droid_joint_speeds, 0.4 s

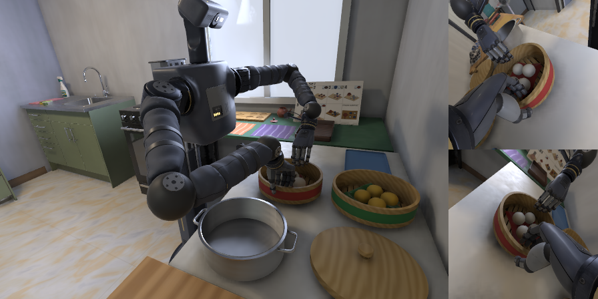R joints 59 42 -83 123 70 -55 -11, 353 -24 67, 0 0 -100, 2 100 0, 31, tips 15 25 124, 21 71 125, 4 72 125, -12 71 122, -28 73 109. L joints 91 70 -119 122 108 -40 -57, 358 205 68, 0 0 -100, 2 100 0, 33, tips 15 -23 125, 21 -70 125, 4 -71 125, -12 -71 122, -28 -73 109. Torso joints 679. Base. Camera 609 -677 521, -54 75 -39, 83 55 -8

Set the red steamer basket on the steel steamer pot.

[-0.03, 0.00, -0.02, -0.02, -0.03, 0.02, -0.01, 0.69, 0.000, -0.015, 0.004, 0.000, 0.000, 0.000, 0.000, -0.002, 0.000, 0.000, -0.003, 0.000, 0.000, 0.000, 0.000, -0.03, -0.02, -0.01, -0.02, -0.01, 0.03, -0.02, 0.69, 0.000, -0.001, 0.000, 0.000, 0.004, 0.000, 0.000, 0.000, 0.000, 0.000, 0.000, 0.000, 0.000, 0.000, 0.000, 0.000, 0.000, 0.000, 0.000]
